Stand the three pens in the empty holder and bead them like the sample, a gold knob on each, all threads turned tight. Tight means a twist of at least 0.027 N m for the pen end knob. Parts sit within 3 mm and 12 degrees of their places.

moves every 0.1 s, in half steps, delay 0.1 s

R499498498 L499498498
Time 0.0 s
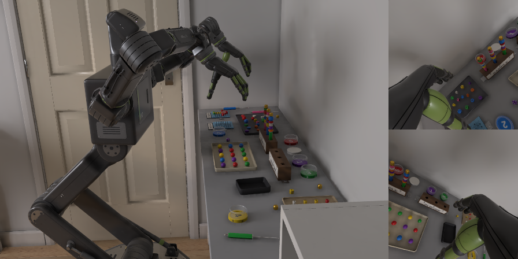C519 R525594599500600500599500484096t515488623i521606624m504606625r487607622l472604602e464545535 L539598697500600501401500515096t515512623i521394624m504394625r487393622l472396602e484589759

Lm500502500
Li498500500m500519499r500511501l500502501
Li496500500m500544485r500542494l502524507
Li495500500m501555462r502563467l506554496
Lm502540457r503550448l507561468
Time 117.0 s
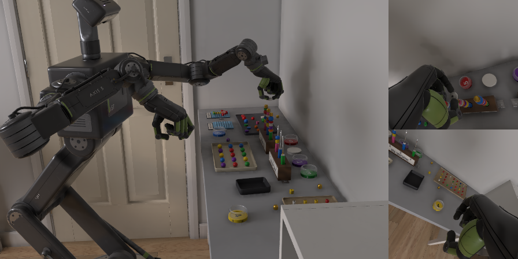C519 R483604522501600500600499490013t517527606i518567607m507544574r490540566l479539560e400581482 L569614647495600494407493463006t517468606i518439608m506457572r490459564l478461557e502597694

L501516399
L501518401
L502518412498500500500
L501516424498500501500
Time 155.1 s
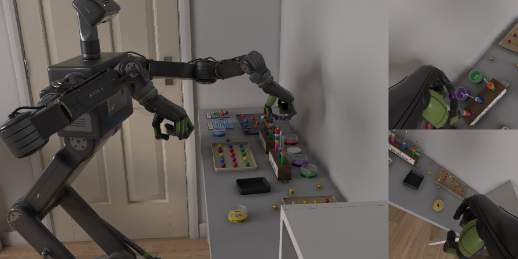C519 R483604522501600500600500490013t517527606i518567607m507544574r490540566l479539560e400581482 L570619599498600501403498523005t517468606i518441608m506457571r490460563l479460556e508589669

L495506439e497490439
L495504462e496496458
L496502483e497500479
hold
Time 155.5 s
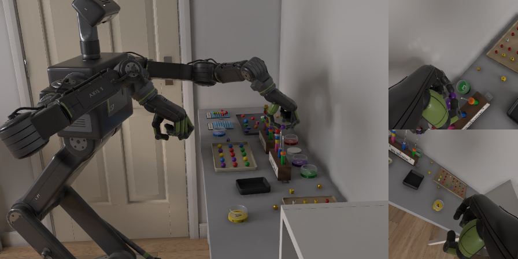C519 R483604522501600500600499490013t517527606i518567607m507544574r490540566l479539560e400581482 L569621584499600501403498523005t517468606i518441608m506457571r490460563l479460556e507588655

hold
L499496504
L499498504
L499504506
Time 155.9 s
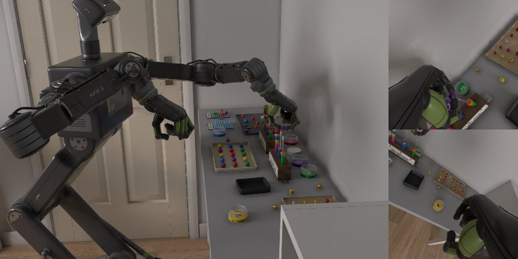C519 R483604522501600500600499490013t517527606i518567607m507544574r490540566l479539560e400581482 L569621583499600501403499524005t517468606i518441608m506457571r490460563l479460556e507588655

L496510507
L497512505
L497512503
L500512502
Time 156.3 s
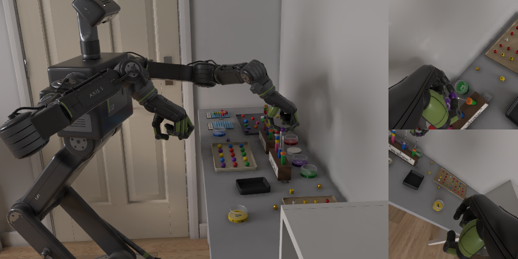C519 R483604522501600500600499490013t517527606i518567607m507544574r490540566l479539560e400581482 L569623584499600501403499523005t517468606i518441608m506457571r490460563l479460556e507589656

L500508502
L501506504
L503506505
L501506504
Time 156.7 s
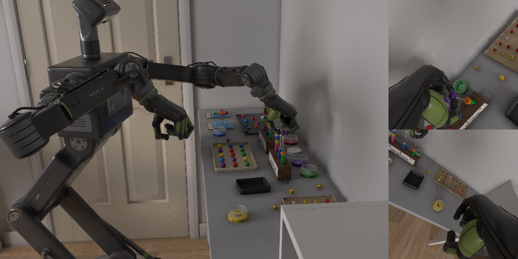C519 R483604522501600500600499490013t517527606i518567607m507544574r490540566l479539560e400581482 L569626584499600501403499524005t517468606i518441608m506457571r490460563l479460556e507590656

L499506504
L499512504
L498520501
L498522501
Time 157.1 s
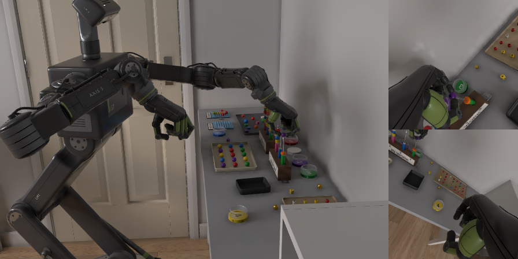C519 R483604522501600500600499490013t517527606i518567607m507544574r490540566l479539560e400581482 L570628584499600501403499524005t517468606i518441608m506457571r490460563l479460556e507592656

L498520501
L498510501
hold
hold
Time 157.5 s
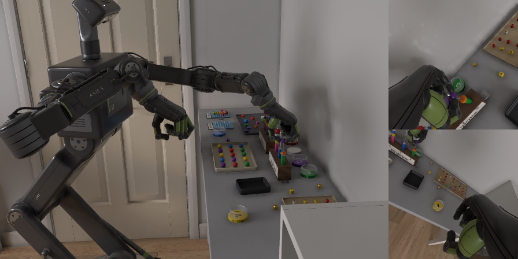C519 R483604522501600500600499490013t517527606i518567607m507544574r490540566l479539560e400581482 L570633584499600501403499523005t517468606i518441608m506457571r490460563l479460556e507594656

hold
hold
L499498506
hold
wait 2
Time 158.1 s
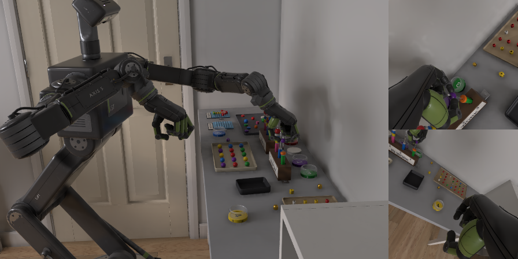C519 R483604522501600500600499490013t517527606i518567607m507544574r490540566l479539560e400581482 L570633585499600501403499524005t517468606i518441608m506457571r490460563l479460556e507594656

Li500501500
Lt500501500i500501500
Lt500503501i500498500
Lt500504501i500496500
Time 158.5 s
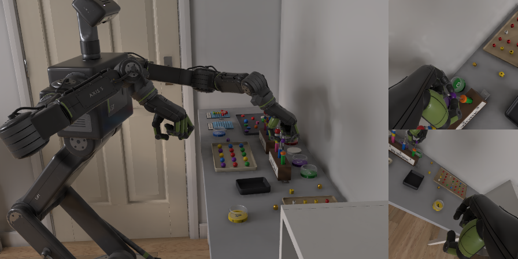C519 R483604522501600500600499490013t517527606i518567607m507544574r490540566l479539560e400581482 L570633584499600501403499524005t517468607i518440609m506457571r490460563l479460556e507594656

Lt500503500
Lt500500499m500500501r500500501l500500501
L498490501m500500502r500500502l500500502
L497474503i499499499m500500503
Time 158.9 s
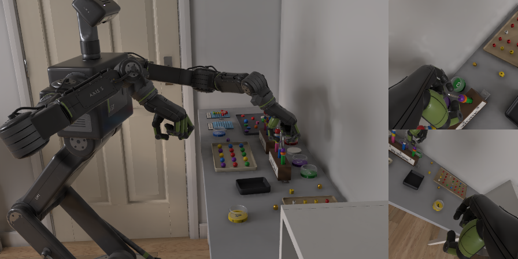C519 R483604522501600500600499490013t517527606i518567607m507544574r490540566l479539560e400581482 L570632585499600501403499523010t517471607i518436609m506457571r490460563l479460557e507594657

L497454505r500500502
L498436508500498500500l500501501
L500436523500494500500t500502500i500498500
L501450546500488500500
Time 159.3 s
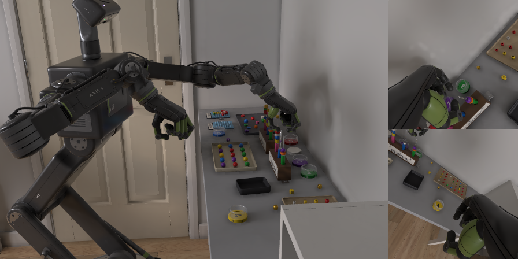C519 R483604522501600500600499490013t517527606i518567607m507544574r490540566l479539560e400581482 L569622586499600501403499522010t517470606i518435608m506457574r490460566l479461559e507590657

L502468571500482500500e504486549
L503480592500476500500e502492565
L505488602500472500500e499500568
L504492604500470500500e495504567
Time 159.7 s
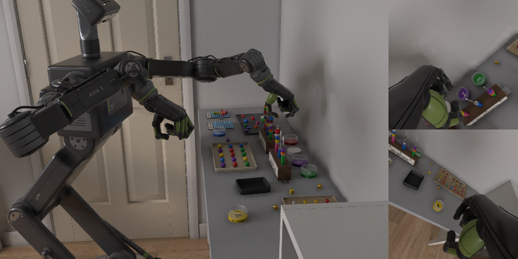C519 R483604522501600500600499490013t517527606i518567607m507544574r490540566l479539560e400580482 L570616602499600501400499507013t517472606i518434608m506457574r490460566l479461559e508587667

L504488604500470500500e494496564
L504488604502472500500
L504490606501472502500
L504490604500472500500
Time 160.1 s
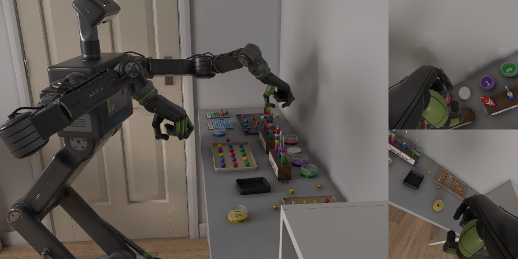C519 R483604522501600500600499490013t517527606i518567607m507544574r490540566l479539560e400581482 L572614625499600501401499485013t517472606i518434608m506457574r490460566l479461559e507587682

L506490605500470500500
L506488607500470500500
L504488604500472500500
L504490604500472500500e482492545
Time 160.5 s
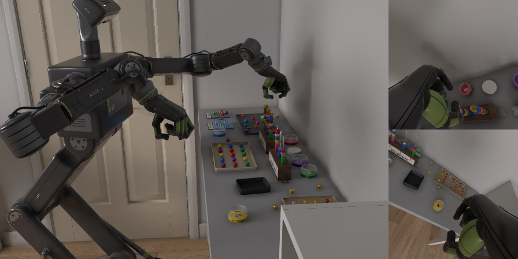C519 R483604522501600500600499490013t517527606i518567607m507544574r490540566l479539560e400581482 L574612648499600500407499463013t517472606i518434608m506457574r490460566l479461559e503587694

L505490600502472500500e481488541
L503490592500474500500
L503492577500478500500
L502498556502484500500
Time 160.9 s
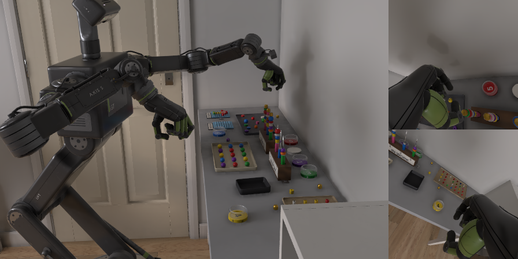C519 R483604523501600500600499490013t517527606i518567607m507544574r490540566l479539560e400581482 L575610669499600499417499444013t517472606i518434608m506457574r490460566l479461559e499585704

L500508541500488498500
L499522537500486498500
L500542541500482500500
L502560550500478500500
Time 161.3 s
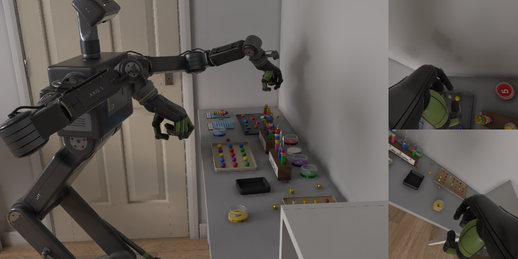C519 R483604523501600500600499490013t517527606i518567607m507544574r490540566l479539560e400581482 L576614679500600500424500435013t517472606i518434608m506457574r490460566l479461559e497586707

L502574558500474500500
L501580560502472500500
L500582564502470500500e492524506
L502580563500470498500e493522504
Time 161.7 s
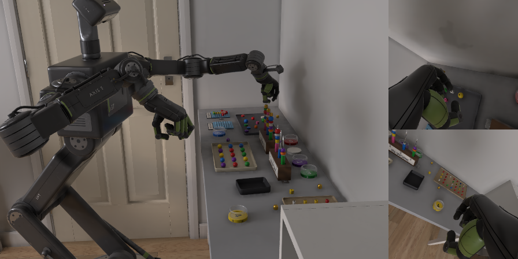C519 R483604523501600500600499490013t517527606i518567607m507544574r490540566l479539560e400581482 L577631692499600500438499421013t517472606i518434608m506457574r490460566l479461559e495593710

L502576558500472498500
L499570551500476500500
L500554541500480498500
L500536531500486498500
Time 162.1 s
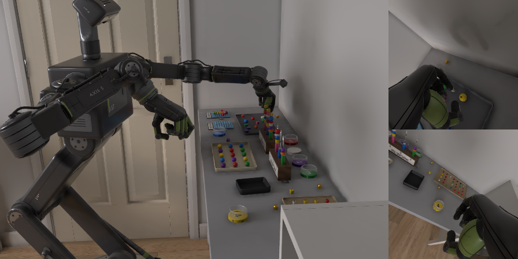C519 R483604523501600500600499490013t517527606i518567607m507544574r490540566l479539560e400581482 L578648704500600500455499410013t517472606i518434608m506457574r490460566l479461559e494598710

L500518516500492500500
L499506506
hold
hold
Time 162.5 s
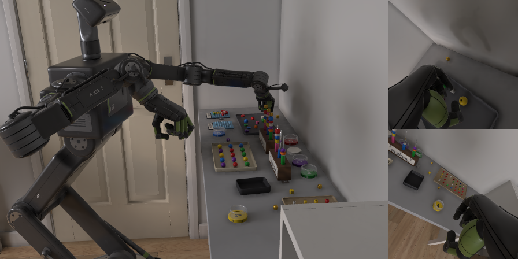C519 R483604523501600500600499490013t517527606i518567607m507544574r490540566l479539560e400581482 L578652707500600500460500408013t517472606i518434608m506457574r490460566l479461559e494600709

hold
hold
L499498498
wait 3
L498512500
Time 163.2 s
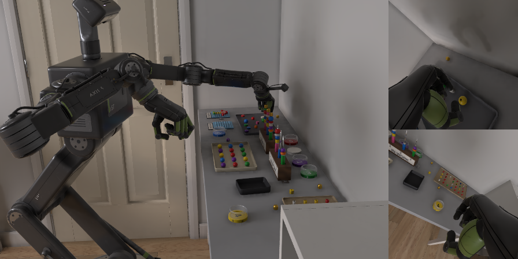C519 R483604523501600500600499490013t517527606i518567607m507544574r490540566l479539560e400581482 L578652707500600500460500408013t517472606i518434608m506457574r490460566l479461559e494600708

L498528500
L498538500
L498538500
L496530499
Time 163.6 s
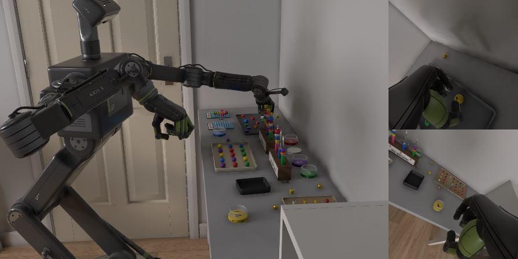C519 R483604523501600500600499490013t517527606i518567607m507544574r490540566l479539560e400581482 L578658707500600500460500408013t517472606i518434608m506457574r490460566l479461559e494602707

L498518500
L498508501
hold
hold
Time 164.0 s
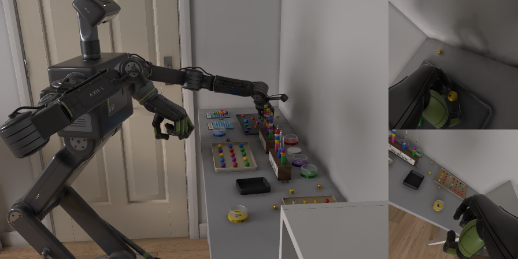C519 R483604523501600500600499490013t517527606i518567607m507544574r490540566l479539560e400581482 L578663707500600500460500408013t517472606i518434608m506457574r490460566l479461559e494605706

Lt500495500i500505500
hold
Li500505500
Lt500502500i500501499
Lt500501499i500501498m500500499r500500499l500500499
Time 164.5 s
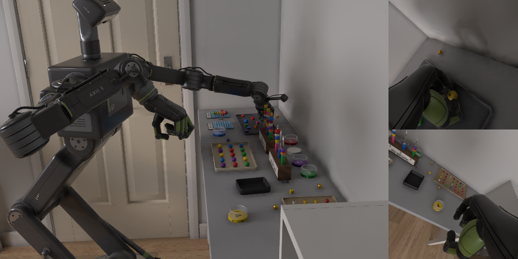C519 R483604523501600500600499490013t517527606i518567607m507544574r490540566l479539560e400581482 L578663707500600500460500408007t517469607i518437608m506457574r490460566l479461559e494605706

Lt500500499i500502499m500500498r500500498
Lm500500497l500499498
Lr500500498
Lt500499500
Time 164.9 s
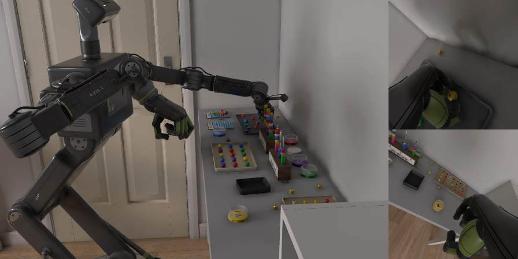C519 R483604523501600500600499490013t517527606i518567607m507544574r490540566l479539560e400581482 L578663707500600500460500408008t517470606i518438608m506457572r490460564l478461558e494605706

hold
hold
L498488500
L498474500
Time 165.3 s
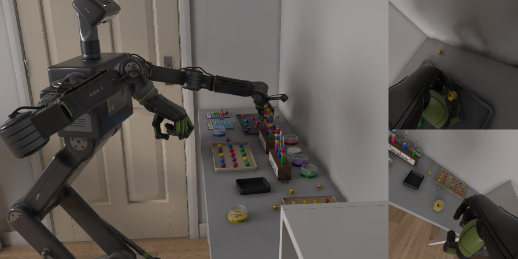C519 R483604523501600500600499490013t517527606i518567607m507544574r490540566l479539560e400581482 L578663707500600500460500408008t517470606i518438608m506457571r490460563l478460557e494605706

L498458500
L499444498
L499424487500504500500e501466511
L498410475500508500500
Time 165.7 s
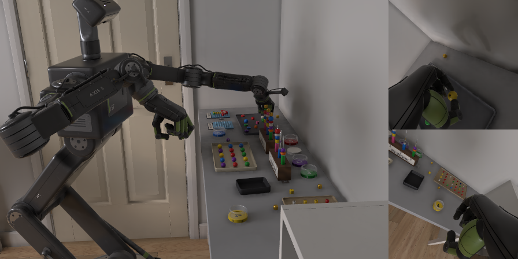C519 R483604523501600500600499490013t517527606i518567607m507544574r490540566l479539560e400581482 L578654706500600500460500408008t517469606i518438608m506457571r490460563l478460557e494602708

L495406462500512500500
L495410449500514500500
L496410445500516500500
L496412445500516502500
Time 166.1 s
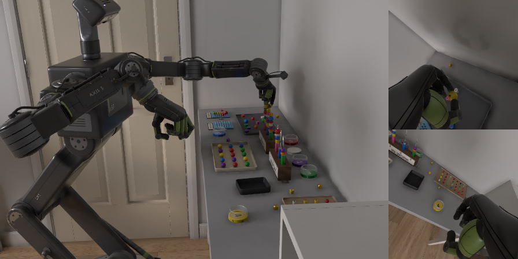C519 R483604523501600500600499490013t517527606i518567607m507544574r490540566l479539560e400581482 L577635698500600500453500412008t517469606i518438608m506457571r490460563l478460557e495594709

L495420447500516502500
L496430451500514500500e512468485
L497450464500510500500
L497468470500508500500
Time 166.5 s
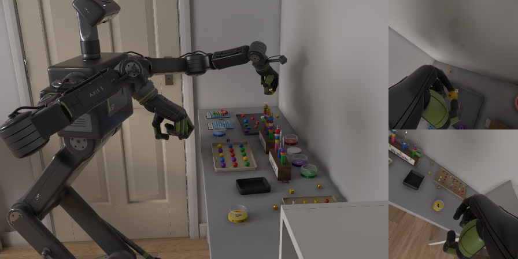C519 R483604523501600500600500490013t517527606i518567607m507544574r490540566l479539560e400581482 L576617687500600500443500418008t517469606i518438608m506457571r490460563l478460557e498588706

L496486466500506502500
L495496453500508502500
L495502433500510500500
L493506416500512500500
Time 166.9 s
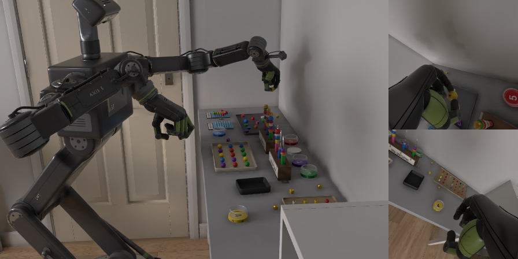C519 R483604523501600500600499490013t517527606i518567607m507544574r490540566l479539560e400581482 L576613678499600500438500422008t517469606i518438608m506457571r490460563l478460557e500586702

L492508403500516500500
L491508399498516500500e518500453
L492508397498516500500
L491506399500516500500
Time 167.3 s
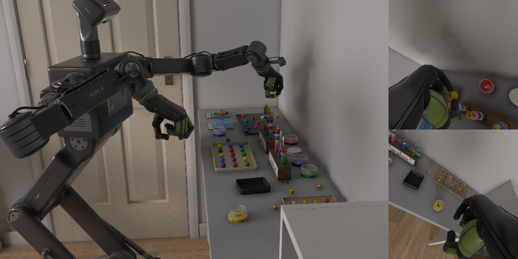C519 R483604522501600500600500490013t517527606i518567607m507544574r490540566l479539560e400581482 L574615658499600500430499429008t517469606i518438608m506457571r490460563l478460557e504587693

L491508399500516500500
L493508399500516500500
L493508399500516500500
L491506399498516500500
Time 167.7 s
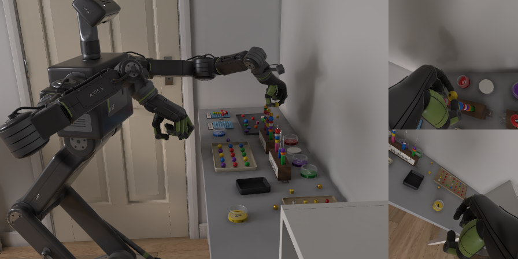C519 R483604522501600500600499490013t517527606i518567607m507544574r490540566l479539560e400581482 L573617635499600501421500438008t517469606i518438608m506457571r490460563l478460557e507588679

L491506400498516500500e504494429
L492506403500516500500e501488426
L494506412500516500500
L493506422500514500500
